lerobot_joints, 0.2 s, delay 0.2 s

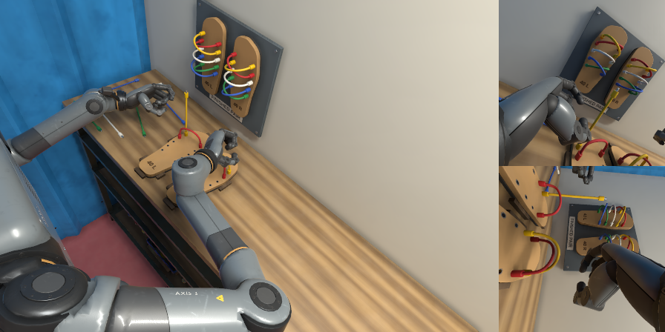R joints 64 52 -85 116 -16 -58 47, 608 0 137, 83 -22 -50, 41 86 31, 8, tips 17 29 108, 25 64 109, 6 44 75, -13 40 67. L joints -13 27 8 126 62 -31 42, 558 276 127, 52 -81 -27, -86 -47 -22, 15, tips 17 -25 108, 26 -68 109, 6 -44 75, -13 -41 67. Torso joints 617. Base. Camera 166 -424 779, 51 42 -75, 75 -65 15
{"right_j1.pos": 64.0, "right_j2.pos": 51.7, "right_j3.pos": -85.4, "right_j4.pos": 115.9, "right_j5.pos": -16.4, "right_j6.pos": -57.8, "right_j7.pos": 46.5, "right_grip.pos": 9, "right_thumb_x.pos": 17.2, "right_thumb_y.pos": 28.8, "right_thumb_z.pos": 107.8, "right_index_x.pos": 25.5, "right_index_y.pos": 63.6, "right_index_z.pos": 108.8, "right_middle_x.pos": 5.6, "right_middle_y.pos": 43.7, "right_middle_z.pos": 75.0, "right_ring_x.pos": -13.1, "right_ring_y.pos": 40.2, "right_ring_z.pos": 66.8, "left_j1.pos": -13.5, "left_j2.pos": 26.8, "left_j3.pos": 8.5, "left_j4.pos": 125.6, "left_j5.pos": 62.0, "left_j6.pos": -31.2, "left_j7.pos": 41.6, "left_grip.pos": 15, "left_thumb_x.pos": 17.1, "left_thumb_y.pos": -24.8, "left_thumb_z.pos": 107.7, "left_index_x.pos": 25.9, "left_index_y.pos": -68.4, "left_index_z.pos": 109.0, "left_middle_x.pos": 5.6, "left_middle_y.pos": -43.5, "left_middle_z.pos": 74.8, "left_ring_x.pos": -13.1, "left_ring_y.pos": -40.5, "left_ring_z.pos": 67.0, "t1.pos": 617.2, "forward.pos": 0.0, "left.pos": 0.0, "turn_left.pos": 0.0}

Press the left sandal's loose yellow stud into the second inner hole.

{"right_j1.pos": 64.0, "right_j2.pos": 51.6, "right_j3.pos": -85.4, "right_j4.pos": 115.9, "right_j5.pos": -16.4, "right_j6.pos": -57.8, "right_j7.pos": 46.5, "right_grip.pos": 9, "right_thumb_x.pos": 17.0, "right_thumb_y.pos": 28.0, "right_thumb_z.pos": 108.1, "right_index_x.pos": 25.6, "right_index_y.pos": 63.6, "right_index_z.pos": 108.8, "right_middle_x.pos": 5.6, "right_middle_y.pos": 43.7, "right_middle_z.pos": 74.9, "right_ring_x.pos": -13.1, "right_ring_y.pos": 40.2, "right_ring_z.pos": 66.9, "left_j1.pos": -10.2, "left_j2.pos": 14.0, "left_j3.pos": 9.3, "left_j4.pos": 127.5, "left_j5.pos": 55.3, "left_j6.pos": -38.9, "left_j7.pos": 69.6, "left_grip.pos": 16, "left_thumb_x.pos": 17.1, "left_thumb_y.pos": -25.0, "left_thumb_z.pos": 107.8, "left_index_x.pos": 25.5, "left_index_y.pos": -68.5, "left_index_z.pos": 108.9, "left_middle_x.pos": 5.6, "left_middle_y.pos": -43.2, "left_middle_z.pos": 74.6, "left_ring_x.pos": -13.1, "left_ring_y.pos": -40.5, "left_ring_z.pos": 67.2, "t1.pos": 617.2, "forward.pos": -0.1, "left.pos": 0.0, "turn_left.pos": 0.0}
